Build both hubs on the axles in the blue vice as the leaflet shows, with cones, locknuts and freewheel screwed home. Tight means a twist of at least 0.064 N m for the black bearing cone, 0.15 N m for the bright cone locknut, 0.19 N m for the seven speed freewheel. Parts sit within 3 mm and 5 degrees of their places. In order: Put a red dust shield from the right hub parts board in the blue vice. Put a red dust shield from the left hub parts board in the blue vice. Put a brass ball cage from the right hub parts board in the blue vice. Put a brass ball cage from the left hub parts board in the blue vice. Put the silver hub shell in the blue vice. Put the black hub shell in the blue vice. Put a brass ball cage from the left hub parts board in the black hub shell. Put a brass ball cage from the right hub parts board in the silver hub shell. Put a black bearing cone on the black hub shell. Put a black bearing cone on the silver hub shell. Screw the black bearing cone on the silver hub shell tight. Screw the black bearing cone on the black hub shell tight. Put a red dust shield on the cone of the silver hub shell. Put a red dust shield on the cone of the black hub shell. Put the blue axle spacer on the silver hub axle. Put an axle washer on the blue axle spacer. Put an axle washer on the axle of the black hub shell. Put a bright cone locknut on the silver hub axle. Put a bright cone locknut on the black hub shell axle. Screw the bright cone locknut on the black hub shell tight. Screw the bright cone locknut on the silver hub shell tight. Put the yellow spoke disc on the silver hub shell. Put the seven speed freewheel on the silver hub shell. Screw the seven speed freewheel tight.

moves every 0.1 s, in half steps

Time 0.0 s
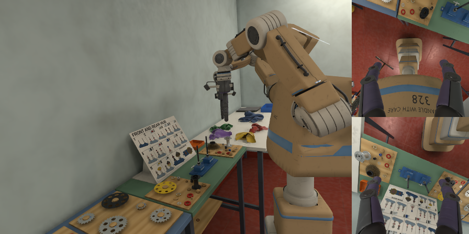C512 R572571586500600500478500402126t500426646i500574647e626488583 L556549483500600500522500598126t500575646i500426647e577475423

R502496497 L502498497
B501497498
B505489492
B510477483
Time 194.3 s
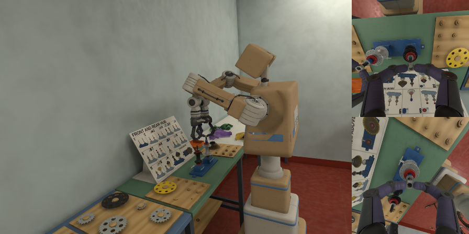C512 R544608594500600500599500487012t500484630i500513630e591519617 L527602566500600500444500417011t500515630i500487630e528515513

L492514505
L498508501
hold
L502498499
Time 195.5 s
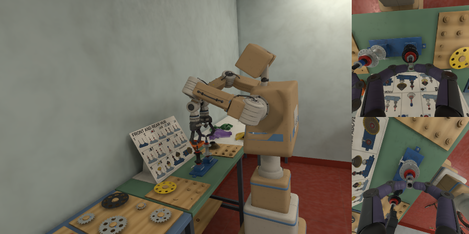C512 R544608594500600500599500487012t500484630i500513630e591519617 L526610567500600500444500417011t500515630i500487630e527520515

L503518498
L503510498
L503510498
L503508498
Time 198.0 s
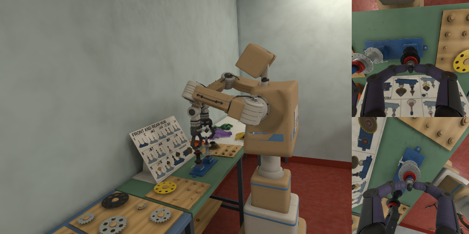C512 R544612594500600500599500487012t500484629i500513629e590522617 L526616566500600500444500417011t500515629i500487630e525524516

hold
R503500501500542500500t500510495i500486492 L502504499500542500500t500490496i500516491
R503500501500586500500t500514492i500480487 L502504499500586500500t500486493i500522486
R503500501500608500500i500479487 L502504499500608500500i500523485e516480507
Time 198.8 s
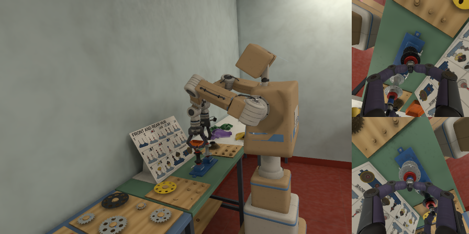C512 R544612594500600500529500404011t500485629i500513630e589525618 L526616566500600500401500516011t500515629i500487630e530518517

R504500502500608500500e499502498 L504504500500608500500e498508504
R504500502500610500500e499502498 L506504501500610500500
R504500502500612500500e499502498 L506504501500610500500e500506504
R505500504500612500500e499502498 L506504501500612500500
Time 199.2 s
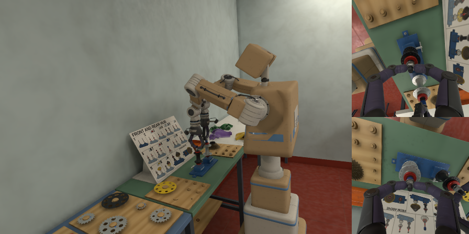C512 R544612594500600500463500407011t500486629i500513630e589524618 L526616566500600501432499573011t500515629i500487630e530517517

R505500504500612500500e498502497 L506504501500612500500e498510504
R505498504502612499500 L507504500498612501500e496514505
R505500504502608499500t500510494i500482490e498502497 L507504500498608501500t500489494i500518489
R505500504500610500500t500504498i500493497 L507504500500610500500t500496498i500507497e502506506
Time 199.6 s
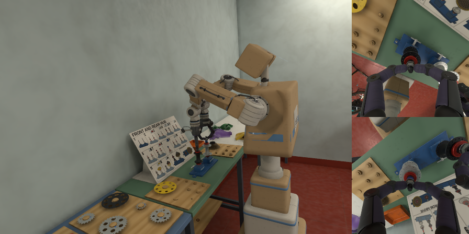C512 R543613594500600500405500470011t500485629i500513630e589525618 L526616566500600500513500599011t500515629i500487630e530517517

R507500503500604500500t500499500i500501500e498506501 L509504499500604500500t500501500i500499500e495512503
R507500503500566500500t500497500i500503500 L509504499499566498500t500503500i500497500e495514503
R506498501502520499500t500494501i500504500 L506502498500520500500t500506500i500495500e498510504
R504498500500460500500t500494501i500505500 L502500499500460500500t500507501i500494500
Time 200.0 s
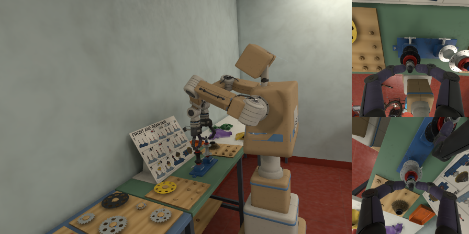C512 R544613595500600500400500504020t500481630i500518630e589525619 L526617567500600500545500589020t500519629i500483630e529518517

R503496498500412500500t500497500i500504500 L502496499500412500500t500503501i500494500
R502496499500386500500t500499500e503476486 L502498499500386500500i500497501
R501496497500384500500i500501500 L503498498500384500500
R502496499500380500500 L501498497500380500500i500501500
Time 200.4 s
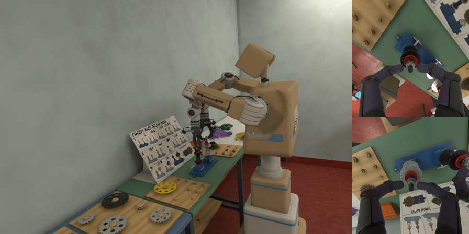C512 R544613594500600500427500432025t500479630i500521631e590521616 L526617566500600501469499595026t500521630i500479631e526523516

R502496499500384500500 L501498497500384500500
R503498498500384500500e504478483 L502498499500384500500e495518503
R503498498500382500500 L502498499500382500500
R503496501500384500500 L504496500500384500500
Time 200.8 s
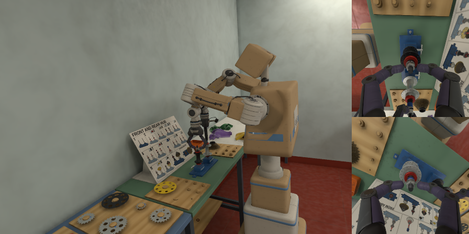C512 R544613594500600500501500400025t500479630i500521631e591516613 L526617566500600501409499541025t500521630i500479630e524527515

R502496499500384500500e500498496 L503498498500384500500e500510504
R502496499500382500500e498506501 L502498499500382500500e503502505
R502498499500384500500e498508504 L502498499500384500500e503500505
R502498499500384500500 L502498499499382498500e503502505
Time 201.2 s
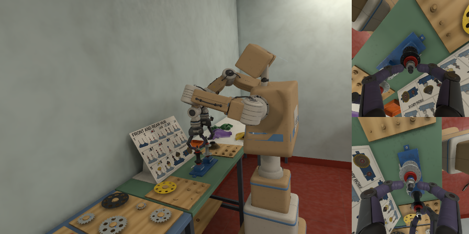C512 R543612594500600500575500433025t500479630i500521631e591516613 L526617567499600500408499460025t500521630i500479630e524528516

R502498499500382500500e499502498 L502498499499382498500e503500505
R503496498500380500500e498506501 L502496499500382500500e502500503
R503496501500384500500e498506504 L503496498500384500500e503502501
R502496499500382500500e499502498 L503498498500382500500e501500502
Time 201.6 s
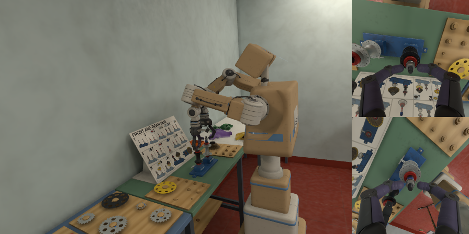C512 R543612594500600500599500511025t500479630i500521631e591516613 L526617567500600500469500405025t500521630i500479630e524528516

R502498499500384500500t500505500i500495500e498502497 L502498499500384500500t500495500i500505500e501504502
R503498498500382500500e497504499 L502498499500382500500e501504502
R502498499500388500500t500504500i500495500 L502498499500388500500i500505500
R502496499500428500500t500498500i500495500e497506499 L502498499500428500500t500502500i500505500
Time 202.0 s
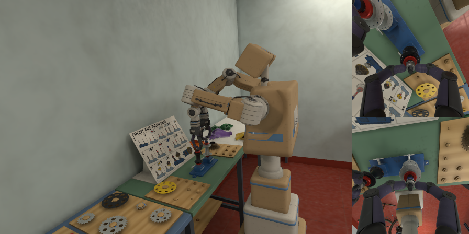C512 R543612594501600500561500579016t500483630i500516631e591515612 L526617567500600499546499411016t500517630i500484631e524528516

R502496499500480500500i500495500 L503498498500480500500t500499499i500504498
R504498500498542501500t500499499i500499499 L502496496501542502500t500493496i500512493
R503498498501590502500t500506497i500492495 L502496496501590502500t500488493i500518488e508480502
R503498498500614500500t500512494i500484489 L503496498500612500500t500489493i500519487
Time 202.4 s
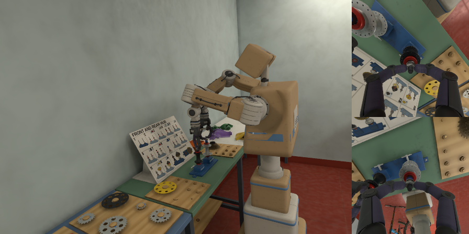C512 R543612595500600500585500552014t500483629i500514630e591517614 L526617567500600500512500401013t500515629i500486630e524527516

R502498496500616500500t500514492i500478486 L503496498500616500500t500489493i500520486
R502498496500618500500 L502496499500620500500t500486492i500523485
R501498497500618500500t500514492i500477485 L502496499500620500500
R501498497500620500500e493522504 L502496499500618500500
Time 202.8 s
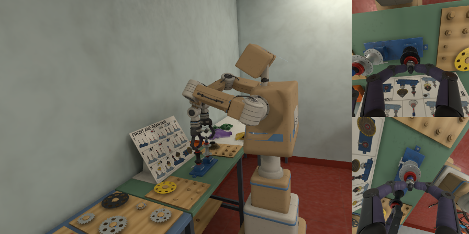C512 R544612594500600499596500471014t500484629i500515630e590523618 L526617567500600500434500425013t500515629i500486630e526523517

R501498497500618500500 L501498497500616500500
R501498497500618500500e496508498 L501498497500618500500
R499498498500620500500e497504495 L502498499501620502500
R499498498500618500500e497500492 L502498499501618502500e508490505
